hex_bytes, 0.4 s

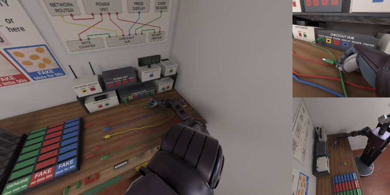R 25 609 518, -68 73 -7, -42 -31 85, 0, tips 13 32 103, 14 46 104, 5 37 62, -8 34 55, -18 33 50. Base. Head -52 45. Camera 623, 0 71 71, 100 0 0

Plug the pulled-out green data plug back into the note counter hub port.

800800800800800800EDE7FC7B38007F98327FA800800800800800800800800800800800800800800
